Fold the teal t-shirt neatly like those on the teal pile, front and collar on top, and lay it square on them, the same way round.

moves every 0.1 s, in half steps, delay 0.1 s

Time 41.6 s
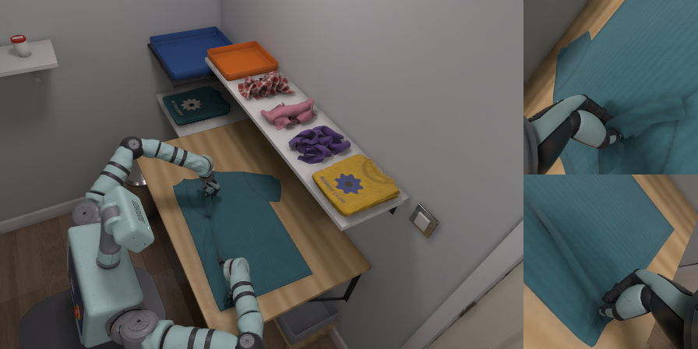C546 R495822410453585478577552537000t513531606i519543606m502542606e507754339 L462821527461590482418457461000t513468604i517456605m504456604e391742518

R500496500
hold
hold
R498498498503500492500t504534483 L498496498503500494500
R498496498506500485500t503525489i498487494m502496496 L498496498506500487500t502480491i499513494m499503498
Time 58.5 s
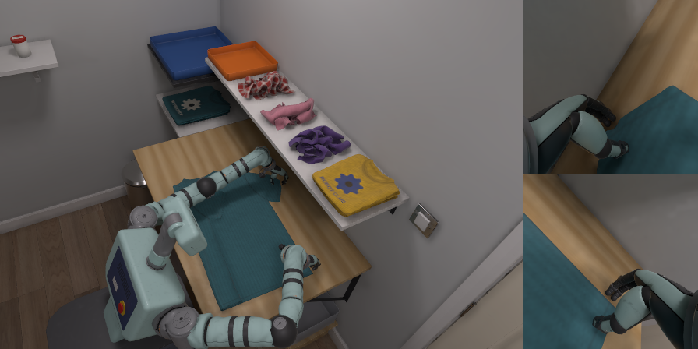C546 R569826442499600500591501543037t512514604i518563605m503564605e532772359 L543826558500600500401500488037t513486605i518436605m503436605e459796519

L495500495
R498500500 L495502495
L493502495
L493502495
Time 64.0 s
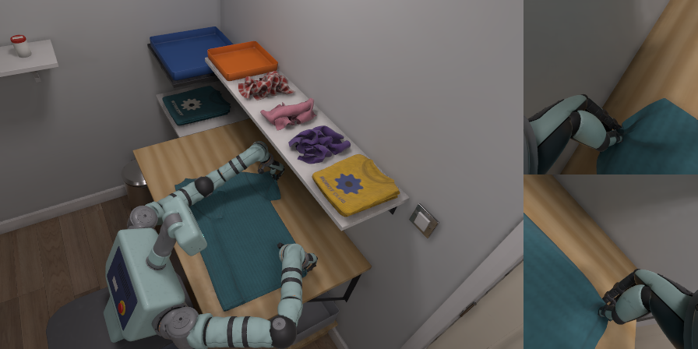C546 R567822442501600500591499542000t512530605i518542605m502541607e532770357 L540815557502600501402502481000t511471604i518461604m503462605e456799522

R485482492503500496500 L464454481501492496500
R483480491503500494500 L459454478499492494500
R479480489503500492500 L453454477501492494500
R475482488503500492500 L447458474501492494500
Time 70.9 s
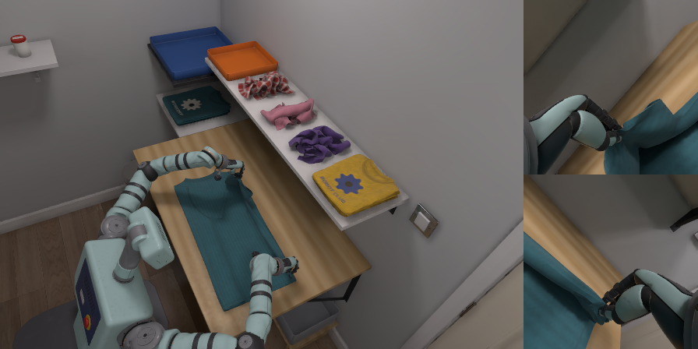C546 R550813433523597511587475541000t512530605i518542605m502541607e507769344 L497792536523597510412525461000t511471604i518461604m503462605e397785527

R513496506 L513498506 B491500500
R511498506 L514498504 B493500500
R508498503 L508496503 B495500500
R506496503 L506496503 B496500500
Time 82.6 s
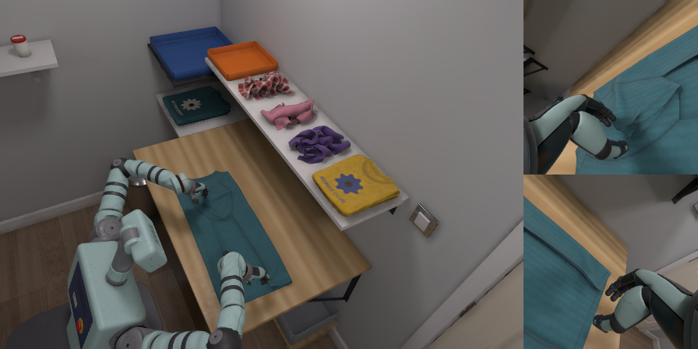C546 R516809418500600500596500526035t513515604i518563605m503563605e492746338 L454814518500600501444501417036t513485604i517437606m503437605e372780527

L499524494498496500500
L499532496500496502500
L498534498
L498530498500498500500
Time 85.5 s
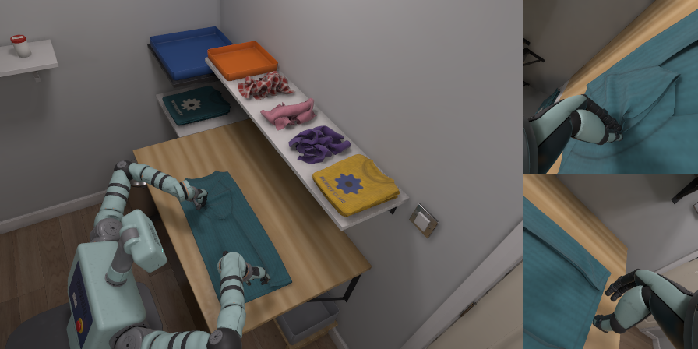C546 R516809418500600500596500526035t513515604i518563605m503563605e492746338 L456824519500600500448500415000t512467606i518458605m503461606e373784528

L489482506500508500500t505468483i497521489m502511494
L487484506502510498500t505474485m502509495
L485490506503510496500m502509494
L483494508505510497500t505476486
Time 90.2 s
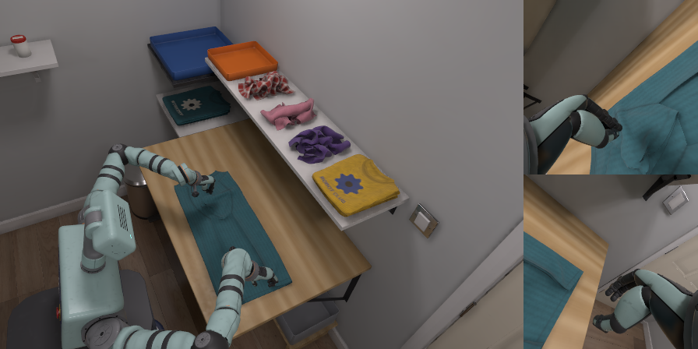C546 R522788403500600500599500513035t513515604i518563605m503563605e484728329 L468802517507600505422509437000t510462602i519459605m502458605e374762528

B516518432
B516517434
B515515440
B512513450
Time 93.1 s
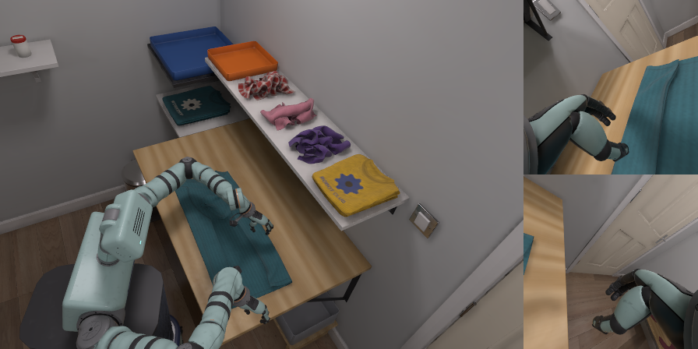C546 R515798382500600500593500462039t513514604i518565605m503565606e473728323 L521806471506600501401505515041t511488604i518434606m503434606e442774525

R472518524500514500500 L524506445500532502500
R474518525500514500500 L524508445500534500500t501499500
R474518525502514500500 L524508445500534500500
R474518525502512500500 L524506447500532500500
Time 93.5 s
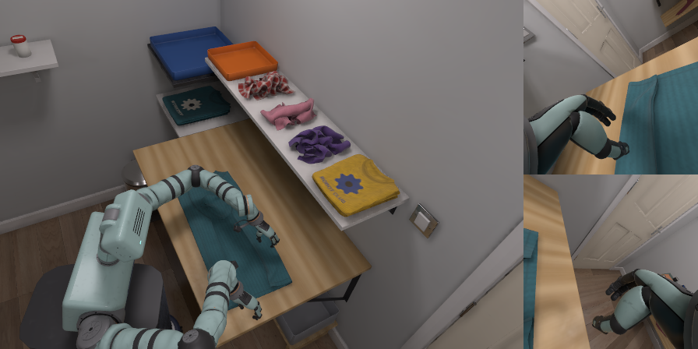C546 R510803388500600500588499452039t513514604i518565605m503565606e476729332 L527809459504600500408504539040t512487605i518435606m503435606e451779518

R473518522500512500500 L524506447502532500500
R473518522500512500500 L524506447502532502500
R475518523500512502500 L522506449500530502500
R477516521500512502500 L521506451500528500500
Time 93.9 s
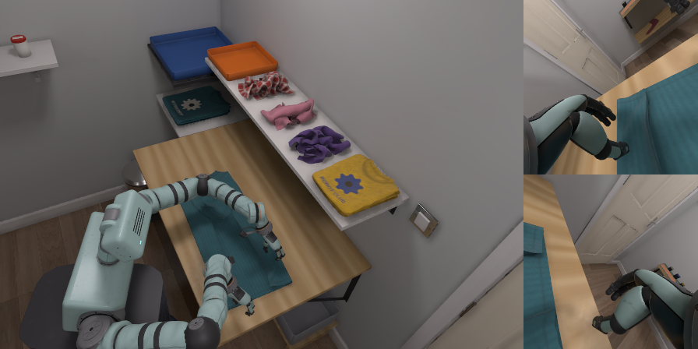C546 R503808394500600500582500443039t513514604i518565605m503565606e478732342 L533811446502600500423501563039t512486604i518435606m503435606e461782506

R477516521500512500500 L521506453500528500500
R477514521500512500500 L519506454500526500500
R479512519500510500500 L518504456500526500500
R481512518502510500500 L516502460500524500500
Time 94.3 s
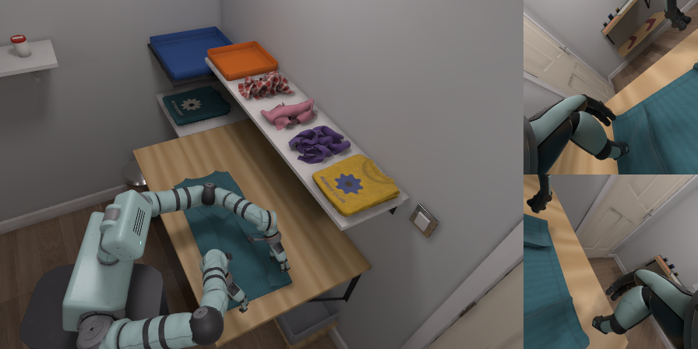C546 R499811399500600500577500436039t513514604i518565605m503565606e479734348 L538813437501600500436501577039t512486604i518435606m503435606e466783498

R482512516502508500500 L515504464500520500500
R482510514500508500500 L515504466502520500500
R484508512500508500500 L510502471502518500500
L505498482
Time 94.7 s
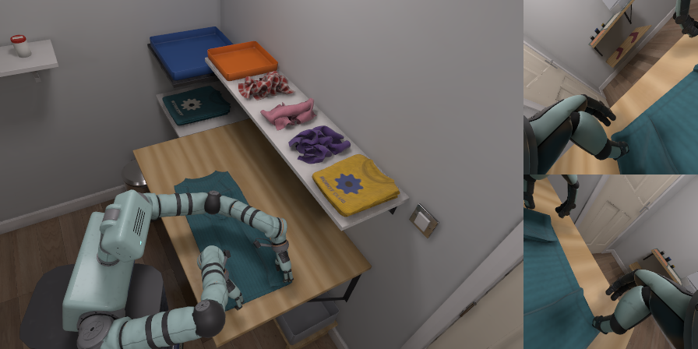C546 R495815403500600500572500431039t513514604i518565605m503565606e480737354 L542815428500600500452500588039t512486604i518435606m503435606e472783485

hold
hold
hold
R498508500 L500508502
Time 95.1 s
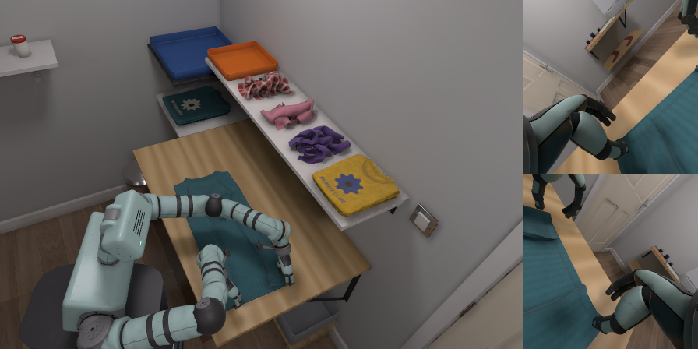C546 R495815404500600500571500430039t513514604i518565605m503565606e480737355 L543815426500600500454500589039t512486604i518435606m503435606e472783485

R498520500502502500500 L501518504502500500500
R498526498504502503500 L503526505504500503500
R496528497504502503500 L504528503504500503500
R496526497504502503500 L501526504504500501500
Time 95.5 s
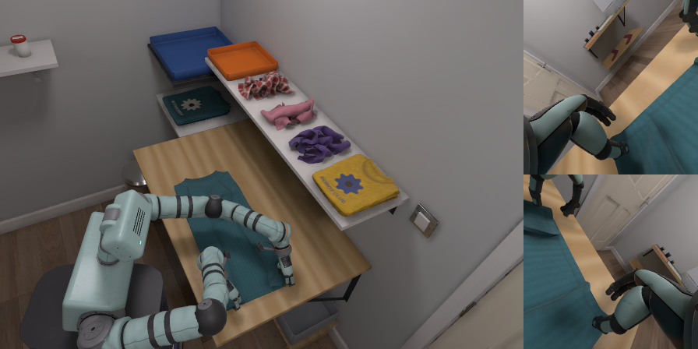C546 R495820404498600502571502429039t513514604i518565605m503565606e481742355 L544820427499600502454498589039t512486604i518435606m503435606e472785483

R498522498504502503500 L499520504504500501500
R498510500 L500510502
L498500500
hold
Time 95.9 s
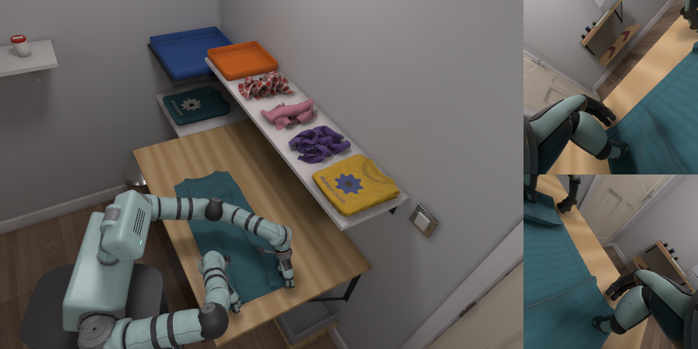C546 R494825404497600503570504428039t513514604i518565605m503565606e482744354 L544825428498600504454496589039t512486604i518435606m503435606e472786482

R498498498
hold
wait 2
R500496500
hold
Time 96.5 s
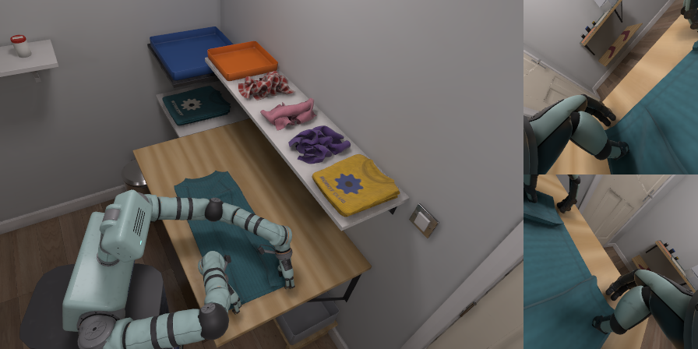C546 R494825403497600503570505428039t513514604i518565605m503565606e482745354 L544825428498600504454496589039t512486604i518435606m503435606e472786482

hold
R498498498
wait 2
R498498500 L498500500
R498500500
L496500499
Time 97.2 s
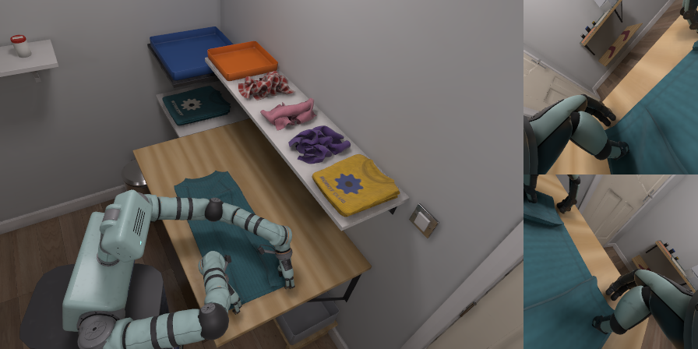C546 R495825404497600503570504428039t513514604i518565605m503565606e482745354 L544825428498600504454496589039t512486604i518435606m503435606e472786482

L496502499
R498500498 L496502499
hold
R498498500
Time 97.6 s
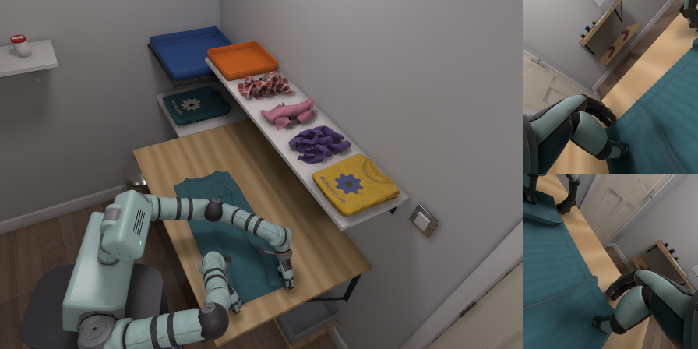C546 R495825403497600503570504428039t513514604i518565605m503565606e482745354 L544826428498600504454496589039t512486604i518435606m503435606e472786482

L498498500
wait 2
Rt500505500i500495500m500494500 Lt500496501i500506500m500506500
Lt500496500
Rt500505500i500495500m500494500 Lt500495500i500506500m500506500
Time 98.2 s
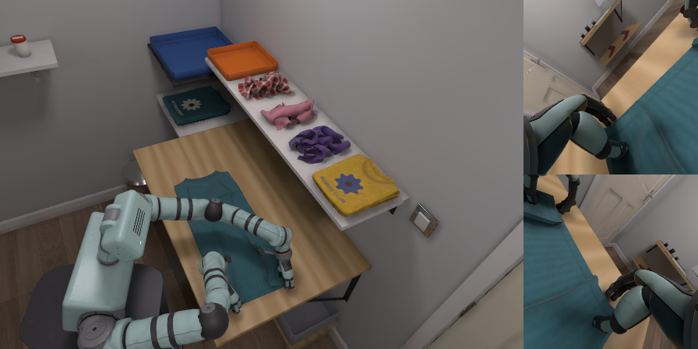C546 R495825404497600503570504428032t513516604i518562605m503561606e482745354 L544826428498600504454496589033t512485605i518439606m503439606e472786482

Rt500504500i500495500m500494500 Lt500494500i500506500m500506500
R498498498t500504500i500495500m500494500 L498500498i500506500m500506500
R498500498t500504500i500495500m500494500 L496502497t500495500i500506500m500506500
Rt500504500i500494500m500494500 Lt500493500i500506500m500506500
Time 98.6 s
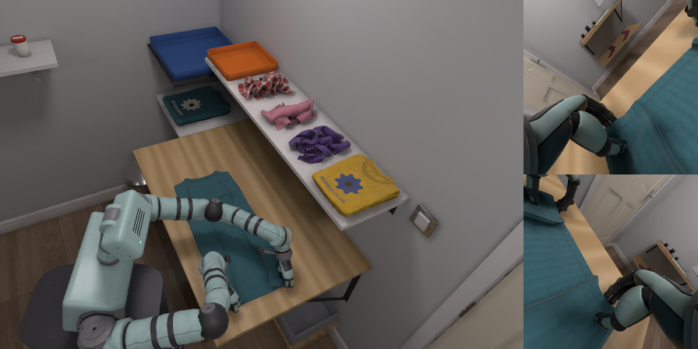C546 R494826404497600503570504428022t513520605i518556605m503554606e482745354 L544826428498600504454496589024t512482605i518446606m503445606e472786481

Rt500505500i500494500m500494500 L498502500t501492499i500506499m500507499
R498500500t500505500i500494500m500494500 Lt501497499i500507499m500507499
Rt500505500i500494500m500494500 Li500506499m500506499
R500500498t500506500i500494500m500494500 Li500505500m500505500
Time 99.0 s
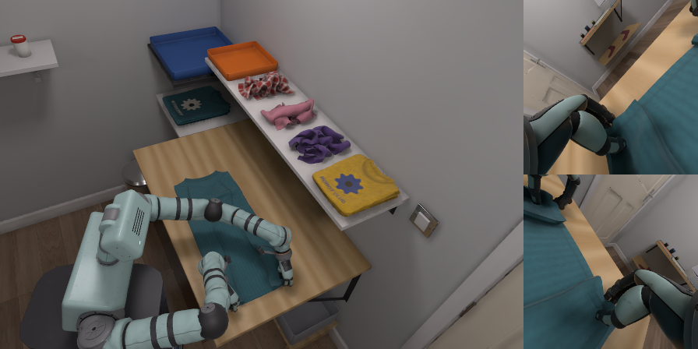C546 R494826404497600503570505428012t513524605i518549606m503548606e482746355 L544826428498600504454495589015t512480605i518453605m503453605e472786481

Rt500506499i500493499m500493499 Lt501498500i500504500m500505500
Rt500507499i500493499m500493499 Li500504500m500505500
R498502498t500503499i500494499m500493499 Li500505500m501506500
Ri500495499 Li500505499m501506500
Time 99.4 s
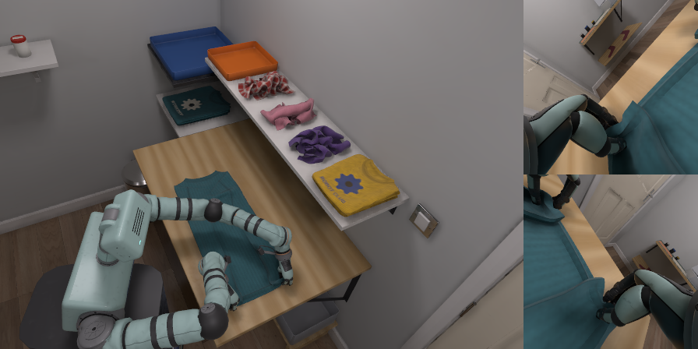C546 R494826404497600504570505428005t513526605i518544606m503543606e482746354 L544826428498600504454495589011t512481605i518456605m503457606e472786481

Rt500504499i500497499m501497498 Li499505499
Rt501515496i499493497m501495497 L498502500t501490498m500503498
Rt502526490i498487493m501491494 Lt502478494i498510496m500505496
Rt503533485i497482490m501489493 Lt504468489i498516492m501509494
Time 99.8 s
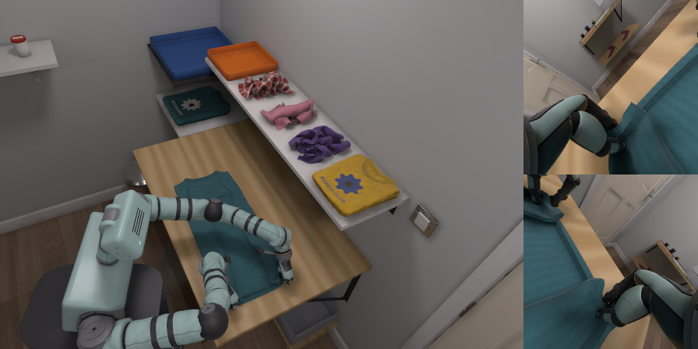C546 R494826404497600504570505429001t514527605i518541605m504540606e482746354 L544826428498600504454495589001t512476604i517462604m504463605e472786481

L498502498t504470488i498516491
Rt503530486 Lt504470488m502510495
Lt504470487i498516490
Rm501489494 Lt504470487i497517490m502510494
Lt504469487
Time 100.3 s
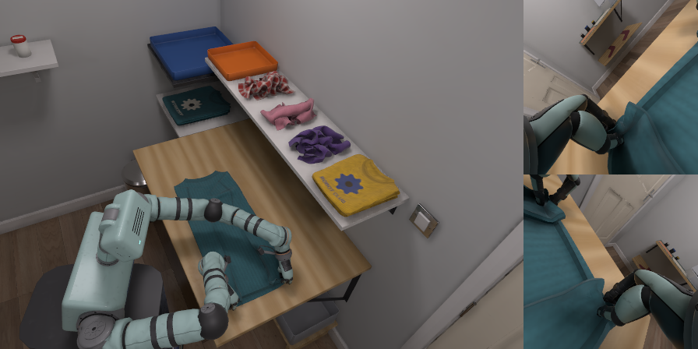C546 R494826404497600504570505429000t514528604i518541605m504539605e482746354 L544826428498600504454496589000t512474604i518462604m503462606e472786481

Rt503530485
Ri497481490
hold
Lt504469486
Rt503531486
hold
Rt503531485 L498500498
hold
Rt503531485 L498502498
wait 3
R498488498498502500500 L498488500498500500500
R498472500496502497500 L498472500496500499500
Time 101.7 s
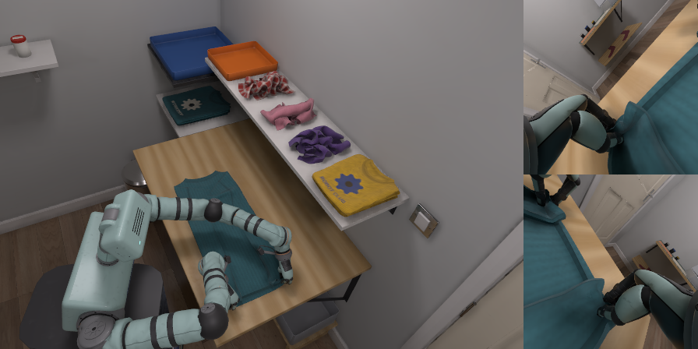C546 R494826404497600504570505429000t513528605i518541605m503539605e482746354 L544826428498600504454496589000t512473604i518462604m503461606e472786481

R498462502495502495500m501489494 L498460502494500497500
R496454501495502495500 L494452501494500497500
R493452505 L492448503
R493450507i497480489m501489493 L493448507
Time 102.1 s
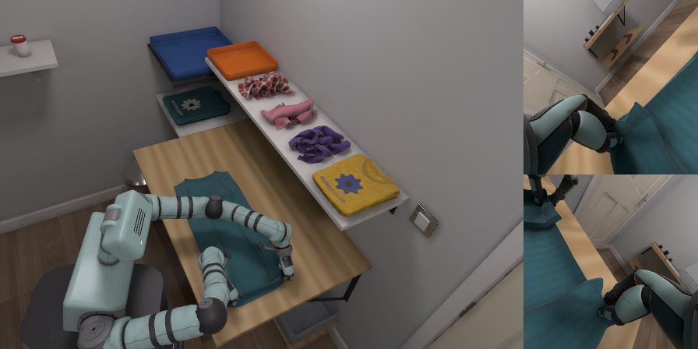C546 R494817404500600500569500427000t513528605i518541605m504539606e480738356 L544817429500600500454500589000t512473604i518461604m503461606e472783485

R492448511 L492448513
R491446517 L489446519
R489444523 L487444522i496519489
R484444526 L484444524
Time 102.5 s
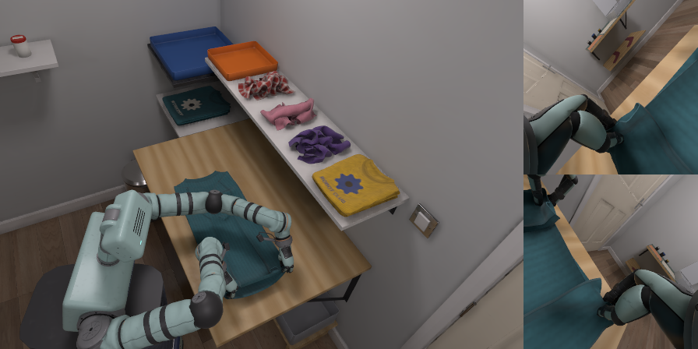C546 R493806407500600500568500427000t513528605i518541605m503538605e476730358 L542806432500600500454500589000t512473604i518461604m503461606e471778489

R484448526 L484444526
R486450526 L484448526
R486450528 L484450526
R484452528e485484522 L484452528
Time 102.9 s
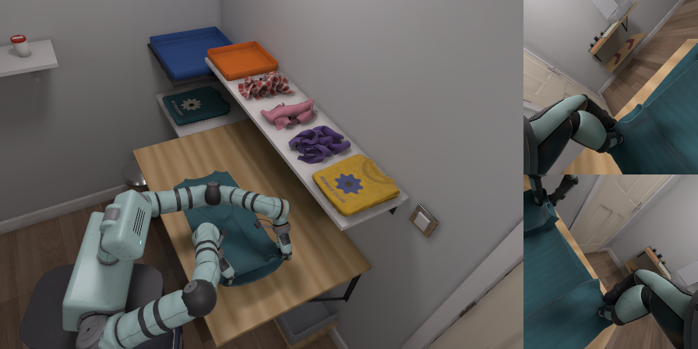C546 R490796413500600500568500427000t513528605i518541605m503538605e473725362 L540796438500600500454500589000t512473604i518462604m503461606e470774493

R482456528 L484454530500500500500
R484460528 L484458528
R486462528500500500500 L484460526
R484466526 L484464526
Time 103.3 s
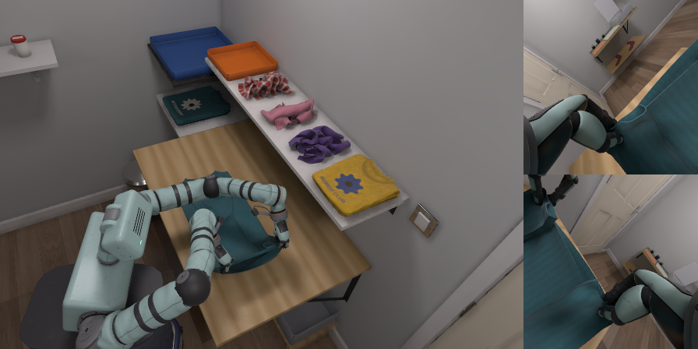C546 R487787420500600500568500427000t513528605i518541605m503538605e469720367 L537787444500600500454500589000t512473604i518462604m503461606e468769498

R485470522 L484468524
R487474518 L487474520
R493484509 L492484511
hold
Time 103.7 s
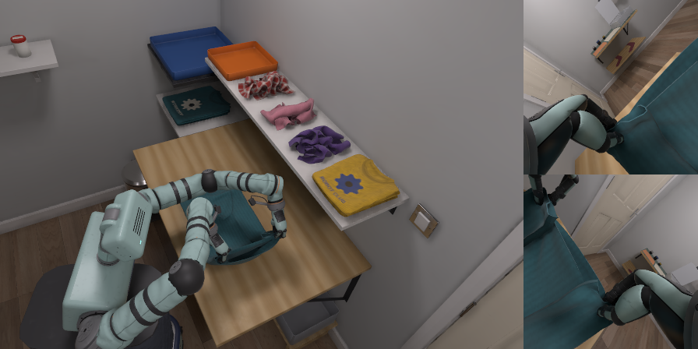C546 R484780425500600500568500427000t513528605i518541605m503538605e465717371 L534780450500600500454500589000t512473604i518462604m503461606e466766502

hold
hold
hold
hold
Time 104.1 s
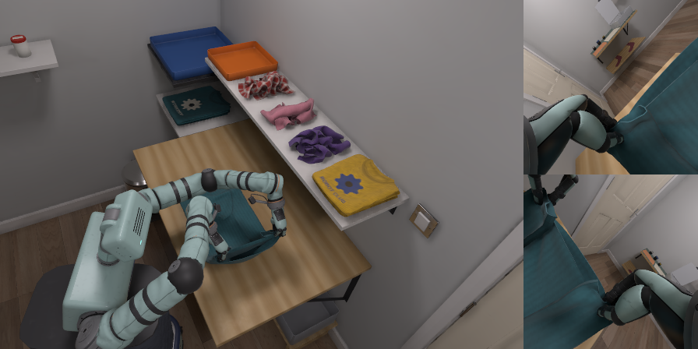C546 R484780426500600500568500427000t513528605i518541605m503538605e464717372 L534780451500600500454500589000t512473604i518462604m503461606e466765502

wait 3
B499501500
B497506500
B494514500
B490522500
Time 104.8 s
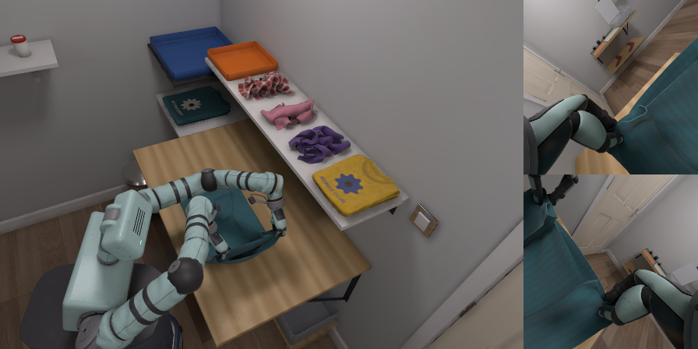C546 R483780427499600500568500427000t513528605i518541605m503538605e463717375 L533780452500600500454499589000t512473604i518462604m503461606e465765505

R495496507 B486530500
B483537500
B480544500
B477549499
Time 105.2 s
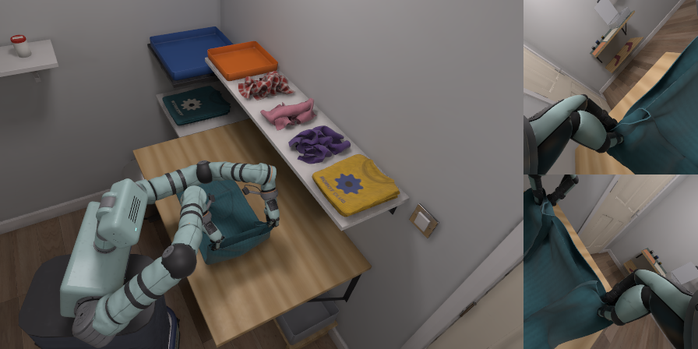C546 R476780441500600500569500427000t513528605i518541605m503538605e454716390 L525780466500600500454500589000t512473604i518462604m503461606e456765521

B475554499
B473558500
B472560500
B471561500
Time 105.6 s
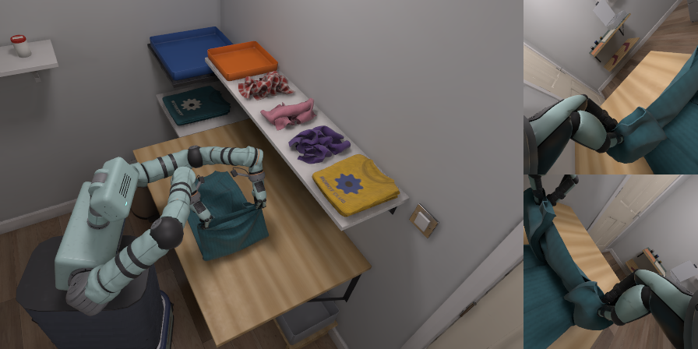C546 R463780465500600500568500427000t513528605i518541605m503538605e441717414 L513780490500600500454500589000t512473604i518462604m503461606e443765545

B471562500
B472561500
B473559500
B474556500
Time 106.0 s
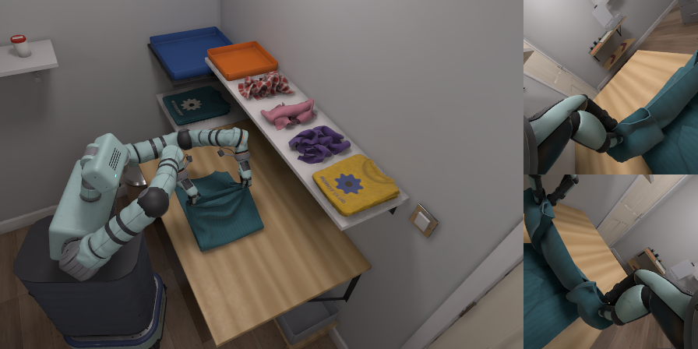C546 R450780489500600500568500427000t513528605i518541605m503538605e431717434 L500780513500600500454500589000t512473604i518462604m503461606e433765565

B476551500
B478546500
B481541499
B485534499
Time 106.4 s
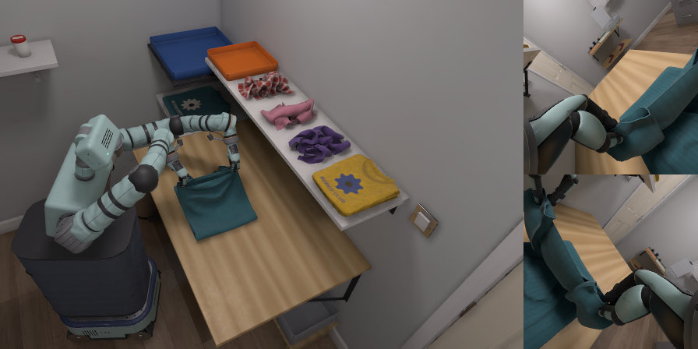C546 R438780511500600500568500427000t513528605i518541605m503538605e419717456 L488780536500600500454500589000t512473604i518462604m503461606e421765587

B488526500
B491518500
B495510500
hold
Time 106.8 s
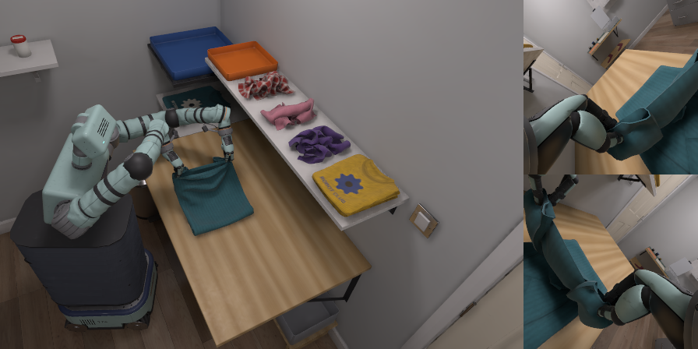C546 R432780523500600499568500427000t513528605i518541605m503538605e412717469 L482780548500600500454500589000t512473604i518462604m503461606e414765599

hold
hold
hold
hold
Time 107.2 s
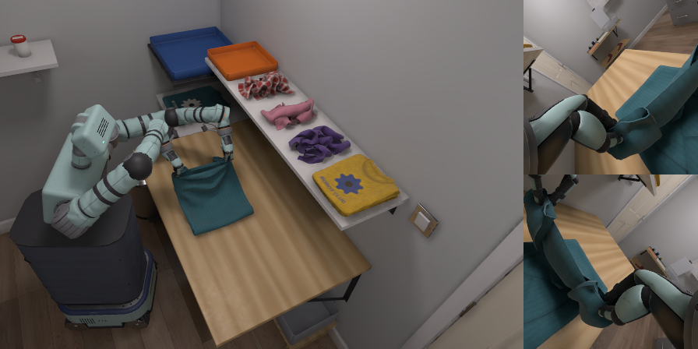C546 R432780523499600500568500427000t513528605i518541605m503538605e412717469 L482780547500600500454500589000t512473604i518462604m503461606e414765599

hold
hold
hold
hold
